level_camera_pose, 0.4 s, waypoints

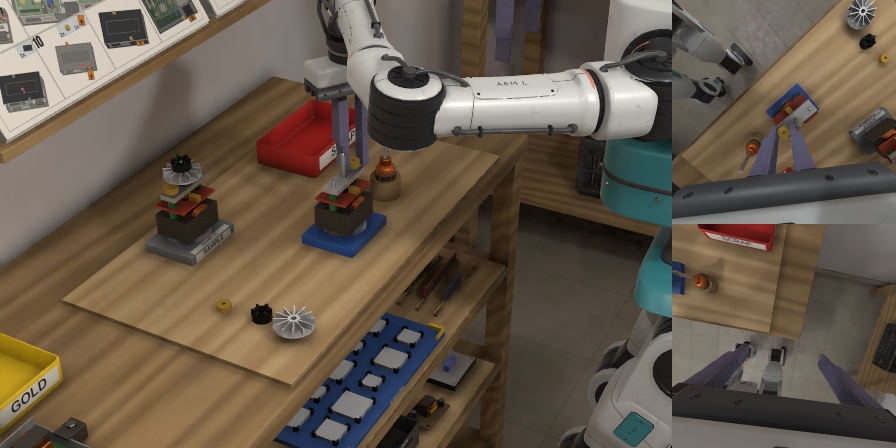R 283 750 1736, 0 100 0, 46 0 89, 128. L 4 827 1480, 0 100 0, -89 0 -45, 21. Base. Camera 955, -1 54 84, 100 3 0
R571687684500600500546500589128 L501707620500600500411500455021 B500500500

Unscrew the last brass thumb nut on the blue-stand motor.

R571688684 L501707620500600500444500417010
